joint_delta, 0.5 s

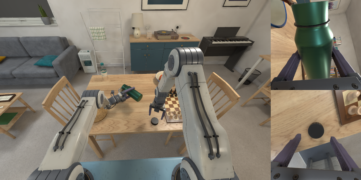R joints -1 52 108 1 20 -154, 695 -175 87, 0 0 -100, -43 -90 0, 80. L joints 0 90 60 119 74 111, 914 -15 135, 55 -84 -2, -5 -6 100, 69. Torso joints 765. Camera 244 -4 763, 74 -3 -67, -5 -100 0

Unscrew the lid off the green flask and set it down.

R500500500500500500500 L501494506502507524490
